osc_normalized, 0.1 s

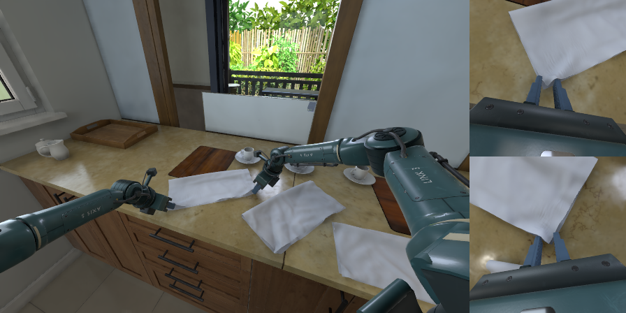R 594 -366 27, 35 19 -92, 47 -88 -1, 23. L 657 -16 27, 40 -43 -81, -72 -69 1, 23. Head -25 31. Camera 111 -38 533, 78 -36 -52, -42 -91 0

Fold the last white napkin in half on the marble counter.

[-0.031, -0.013, 0.067, 0.000, 0.000, -0.014, 0.16, -0.024, 0.025, 0.067, 0.006, 0.013, -0.001, 0.16, 0.000, 0.000]
